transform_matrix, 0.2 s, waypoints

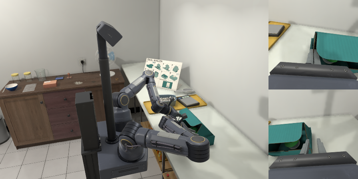R 467 -130 141, 86 0 -51, 0 -100 0, 26. L 498 104 118, 86 1 -51, 3 -100 2, 1. Base. Camera -96 -1046 935, 19 88 -43, 97 -23 -4
right matrix: 0.510 0.000 0.860 0.467 0.000 -1.000 0.000 -0.130 0.860 0.000 -0.510 0.141; gripper: 0.026
left matrix: 0.504 0.029 0.863 0.498 0.035 -0.999 0.013 0.104 0.863 0.023 -0.505 0.118; gripper: 0.001
base: 0.000 0.000 0.000

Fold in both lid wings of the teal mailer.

right matrix: 0.554 0.124 0.823 0.469 0.138 -0.989 0.056 -0.134 0.821 0.083 -0.565 0.160; gripper: 0.058
left matrix: 0.501 0.029 0.865 0.498 0.037 -0.999 0.012 0.104 0.865 0.026 -0.501 0.118; gripper: 0.000
